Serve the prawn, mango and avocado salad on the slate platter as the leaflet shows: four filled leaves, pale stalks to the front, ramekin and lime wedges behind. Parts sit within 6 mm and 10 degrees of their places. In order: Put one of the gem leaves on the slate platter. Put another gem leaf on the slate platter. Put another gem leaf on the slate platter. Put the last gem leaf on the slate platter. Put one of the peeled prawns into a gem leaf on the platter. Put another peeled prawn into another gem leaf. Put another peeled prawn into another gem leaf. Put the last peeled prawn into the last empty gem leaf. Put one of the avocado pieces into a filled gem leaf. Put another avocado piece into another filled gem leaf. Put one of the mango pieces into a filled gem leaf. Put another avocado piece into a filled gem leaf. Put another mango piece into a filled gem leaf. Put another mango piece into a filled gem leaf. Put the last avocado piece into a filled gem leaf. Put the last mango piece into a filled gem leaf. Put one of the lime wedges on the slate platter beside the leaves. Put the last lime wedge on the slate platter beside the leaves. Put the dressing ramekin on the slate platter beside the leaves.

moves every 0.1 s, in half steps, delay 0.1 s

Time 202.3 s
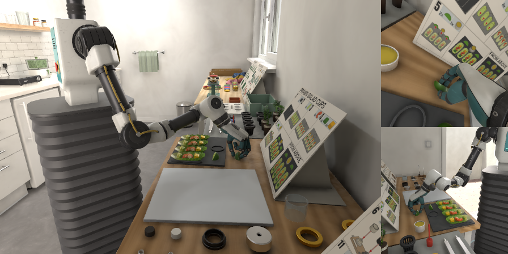C519 R544608471500600500595500468017t515530625i524561626m506562626r490540566l478539559e448576447

Rt500506498i499496499m500499499r500501498l501500498
Rr500500497
Rl501500497
Rt501505499r500500497
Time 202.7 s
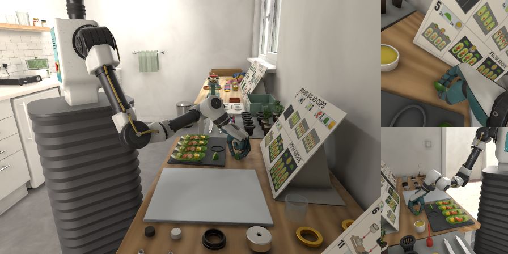C519 R544608471500600500595500468016t515530624i524560626m506562625r490540564l479539558e448576447

hold
Rr500501498l500501499
R497498501500512500500
R497498501500534500500
R500500500500554500500
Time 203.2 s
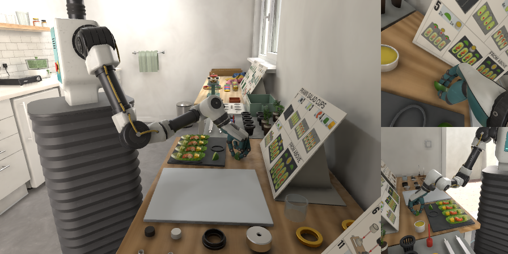C519 R544608471500600500593500463016t515530624i524560626m506562625r490541561l479540556e449577450

R500500500500562500500
R498498499500566500500
R498498499499568502500
R498500499499566502500i500499500m500496499l500500499
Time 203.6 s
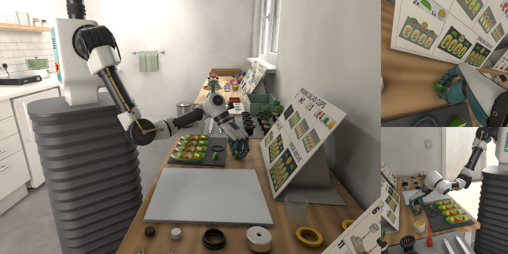C519 R544608471500600501569500427016t515530624i524559626m506563625r490541561l479540556e454576462

R498498499500562500500
R496498500500546500500
R497498501500524500500
hold
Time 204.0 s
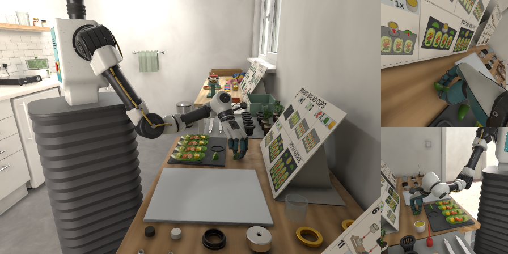C519 R544608471500600501538500407016t515530624i524559626m506562626r490541561l478540555e459574469

hold
Rt501504499m500498499
Rt500501500i500499500m500499500
Rt500499500i500501500m500501500
